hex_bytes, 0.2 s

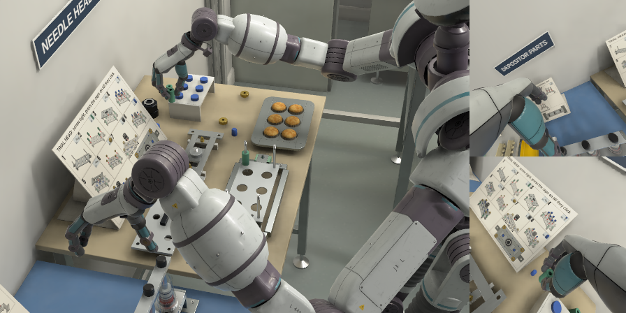R -233 1204 1783, -2 100 2, -99 -2 -13, 10, tips 21 42 153, 34 74 155, 8 73 154. L -264 988 921, 0 100 0, 100 0 -7, 119, tips 21 14 152, 30 -130 154, 6 -130 154. Base. Camera 1349, -2 64 77, 100 3 0

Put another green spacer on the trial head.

A187377387F17EB6E7FFF800800800800800800800800800800800800800800800000800800800800800800800800800800800800
